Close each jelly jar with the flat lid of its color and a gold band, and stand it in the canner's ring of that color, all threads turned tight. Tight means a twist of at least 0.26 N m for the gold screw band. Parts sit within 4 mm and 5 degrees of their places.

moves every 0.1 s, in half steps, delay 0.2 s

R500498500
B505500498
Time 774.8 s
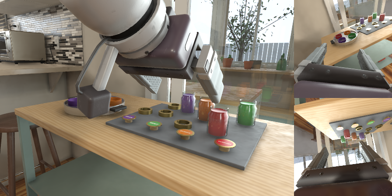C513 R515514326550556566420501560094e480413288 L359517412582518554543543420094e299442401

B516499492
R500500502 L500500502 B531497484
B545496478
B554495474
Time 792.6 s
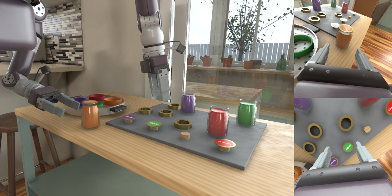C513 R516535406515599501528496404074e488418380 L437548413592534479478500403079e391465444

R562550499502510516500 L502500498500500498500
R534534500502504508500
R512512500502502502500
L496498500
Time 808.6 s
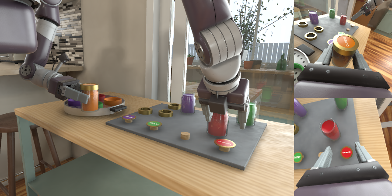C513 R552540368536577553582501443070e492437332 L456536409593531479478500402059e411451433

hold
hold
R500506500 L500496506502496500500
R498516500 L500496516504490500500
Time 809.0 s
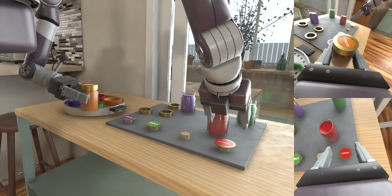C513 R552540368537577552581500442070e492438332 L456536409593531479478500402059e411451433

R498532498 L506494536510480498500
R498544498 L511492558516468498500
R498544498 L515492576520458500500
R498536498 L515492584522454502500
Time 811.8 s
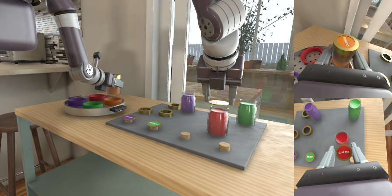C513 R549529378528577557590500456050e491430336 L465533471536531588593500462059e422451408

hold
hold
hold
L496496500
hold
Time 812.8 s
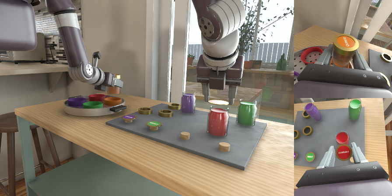C513 R549529378528577558590500457050e491430336 L465533471536531588593500462059e422451408

R520510552e526516534 L492504496
R522512554e524518534 L496516498
R518510546500500498500 L496528498
R510510528 L498530498
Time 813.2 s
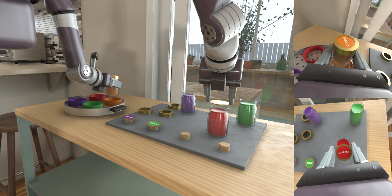C513 R553531387527577558590501457050e494432341 L463534469536531588593500462059e422451407

R502512508 L496530498
R498510500 L496528498
R496504498502500500526 L498526498
L498518498
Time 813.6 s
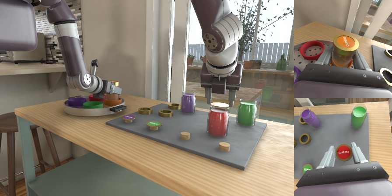C513 R555534392528577558590500457050e497436344 L463541469536531588593500462059e422458407

L496508498500500500517
L494508498
hold
hold
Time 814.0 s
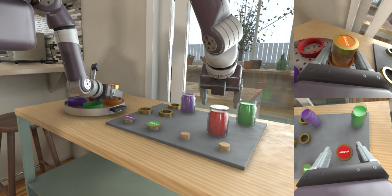C513 R555534392528576558590500457076e497437344 L463545469536530588593500462077e422462407

R498498500
R498506498
R496518498
R496540498
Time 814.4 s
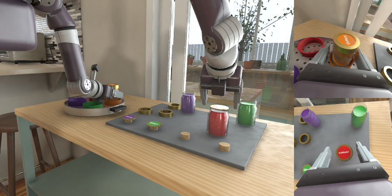C513 R555535392528576558590500457076e497437344 L463545469536531588593500462076e422463407

R496556496
R496552496 L496494494
R496538496 L492490482
R498518498e500518500 L484482464e492482474
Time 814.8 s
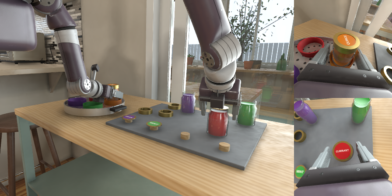C513 R555545392527577558590501457076e499444345 L463545469536531588593500462076e422463407

R498504498500500498460 L476474448500504502500
R496498498500500498460 L467474442498516506500
R496498498500502500460 L463482440496530514500
R498496500498500500490 L455488440496550524500
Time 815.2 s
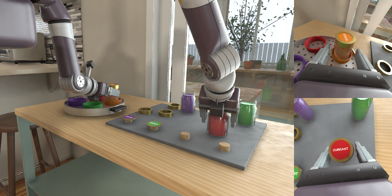C513 R555549391528576559590500457059e499449345 L460541461538532587591501460076e421458403

R498496500498500500490 L449494438496566530500
R498498500500500500490 L443498435494574530500
R498496500 L441500433492574526503
R498484500 L441500429490572522500
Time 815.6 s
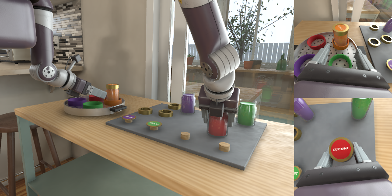C513 R555549391528577558590500457059e499449345 L450539448561543567568515428076e411448404

R498470500 L439502427486570520500
R498450498 L433502429484564518500
R496440498 L431502431480558518500
R498454498 L433502433480554520500
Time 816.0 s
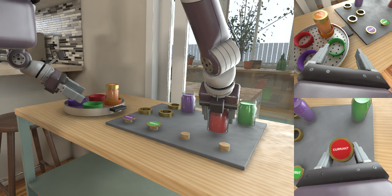C513 R555545392527577558590500457059e499446345 L438540433577558527521516404079e395438417

R498476500 L435502439480546520500
L450502454484534518500
L466500470490522512500
L482500484496512506500
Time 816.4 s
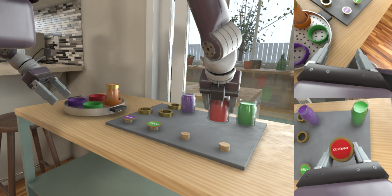C513 R555537391527577558590500457059e498439344 L423541419569571490483503402079e383431427

L492500494498504502500
hold
hold
hold
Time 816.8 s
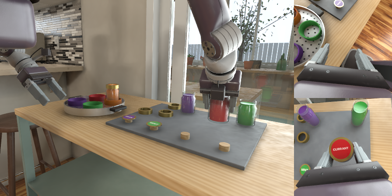C513 R555537391527577558590500457059e498439344 L421541418567573485478500402079e382430428

R488496500500498500500
R474496504500494500500
R442496511500486498500
R410496519502478498500
R384496523502470500500
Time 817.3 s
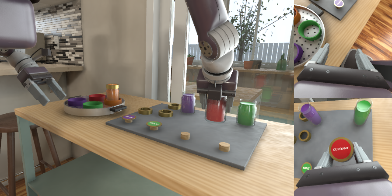C513 R549537393525577559592500461059e495438345 L421541418566573485478500402079e382430428

R374496525500468502500
R370498525500466502500
R368498525500466502500
R370496523500466502500
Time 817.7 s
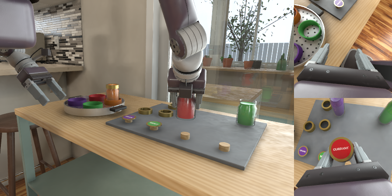C513 R528537397514577563598499479059e488435346 L421541418567573485478500402079e382430428

R370496523502466502500
R370498523502464500500
R370498521500464500500
R370496521500466502500
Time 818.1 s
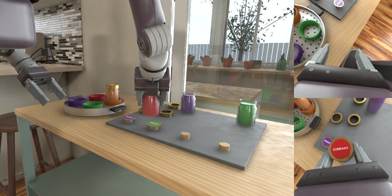C513 R500537403498577564600500504059e477431348 L421541418567573485478500402079e382430428

R370498521502466502500
R370512521502466502500
R376528519500466502500
R394546515500472502500
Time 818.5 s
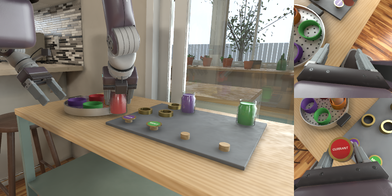C513 R473538408483577562596499528059e469429354 L421541418567573485478500402079e382430428

R416556511502478500500
R450548504502486500500
R478530500
R492512498500498500500
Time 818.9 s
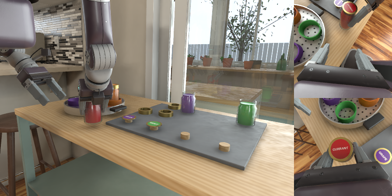C513 R452550412471577557589499546059e462438365 L421541418567573485478500402079e382430428

R498502498
hold
hold
R498502498498500500515
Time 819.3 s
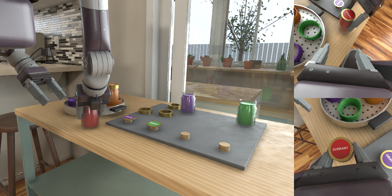C513 R451551413470576557589499547059e462440366 L421541418567573485478500402079e382430428

hold
R498502498
hold
hold
R500490498
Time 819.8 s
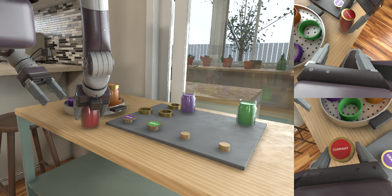C513 R451552413470577557589500547074e462440367 L421541418567573485478500402079e382430428

R500478498
R500450498
R500422500502498498500
R506408506502490492500
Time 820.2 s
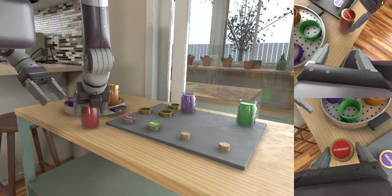C513 R451549412470577557589500546074e462438366 L421541418567573485478500402079e382430428

R514412512504476480500
R528438520506456464500
R542466528508438448500
R550486534507424442500 L504500498500500498500
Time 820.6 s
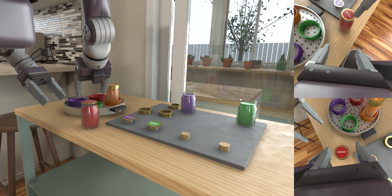C513 R453531414472579555582489556074e459422361 L421541418567573485478500402079e382430428

R552496536505418440500 L508502496498500494500
R552502536503416442500 L520508494496500484500e504534522
R552500536502414446500 L532512492496500474500e506556528
R552500534500414450500 L540516492494500466500e506572520
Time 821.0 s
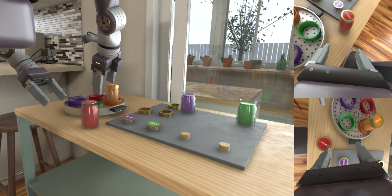C513 R464528421480587545528461588074e460418364 L422541417569571484478500402079e383431428

R552500534498412452500 L544518490494500464500
R550498534494410456500 L544516488492498462500
R548498532492408460500 L540514488492498462500
R548500532490406466500 L532514490494498468500
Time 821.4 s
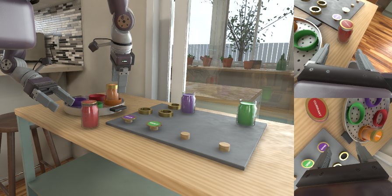C513 R475529429488593533455465582074e464418373 L431545415583552481477500403079e384445433

R550500532490404468500 L526510492496500476500
R550506532488406472500 L516504494498500486500
R550514532486404476500 L506500496
R550538532484404480500 L500500498500498498500
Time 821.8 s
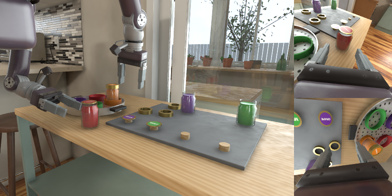C513 R488530437495598518404490525074e470422384 L438548414592532479477500403079e387462432

R548560530484406484500
R540570524486420490500
R530562518490438494500 L500498500
R516540510494464496500
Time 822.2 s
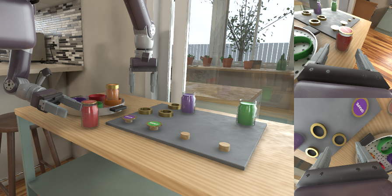C513 R497539443499600504406500465074e473435391 L438548413593531479478500402079e387463432

R506518502498486498500
hold
hold
R498498500
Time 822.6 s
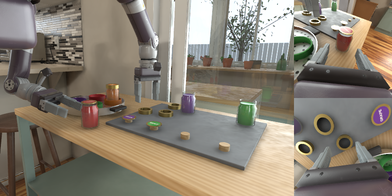C513 R501546445500600499417500445074e475448394 L438548414593531479478500402079e387463432

Re504484510
hold
hold
hold
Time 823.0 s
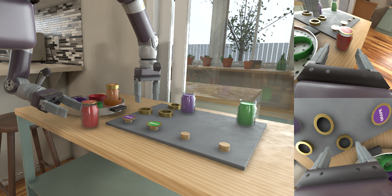C513 R501546445500600500416500445074e475448394 L438548414593531479478500402079e387463432

hold
R498498496 L500498498
L502498496
hold
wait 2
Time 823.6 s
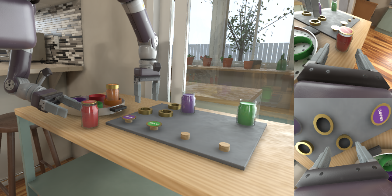C513 R500546445500600500416500445074e475448394 L438548413593531479478500402079e387463432

R500504496 L504500498
R498514496 L510500496
R496532496e504520508 L526502492
R496544494e504526512 L544504490
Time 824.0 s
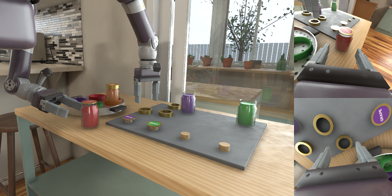C513 R500547444500600500416500445074e475448395 L439548413593531479478500402079e387463432

R496542494 L554506488
R496528496 L556506486
R498510498 L544502486
R498504496502500500460 L532500490
